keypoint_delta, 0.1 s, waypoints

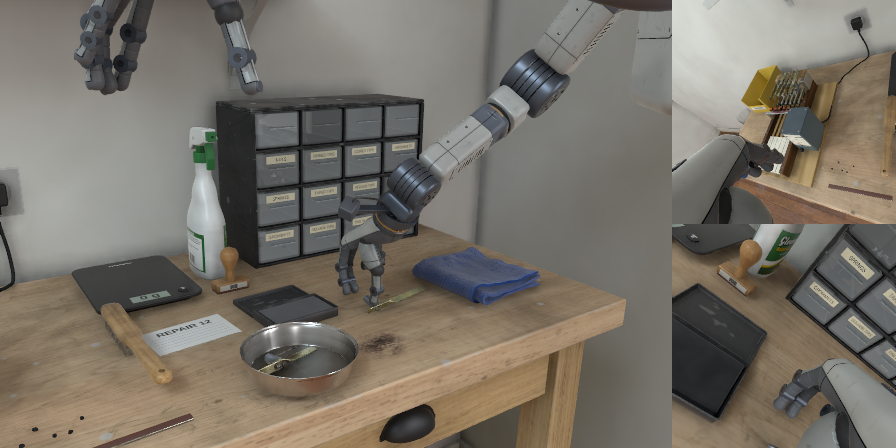R 43 391 942, 0 100 -2, -56 2 83, 47, tips 14 12 123, 23 74 125, 6 75 125, -10 40 66, -21 39 59. L -125 30 516, 0 100 0, 98 0 -21, 96, tips 15 12 123, 21 -106 124, 4 -106 125, -13 -107 122, -28 -104 102. Camera 414, 0 28 96, 100 -1 0

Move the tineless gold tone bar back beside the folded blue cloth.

R502504499495502509503500497t503508501i500500499m500500500r500500500l501500500 L499501501500500499500500499
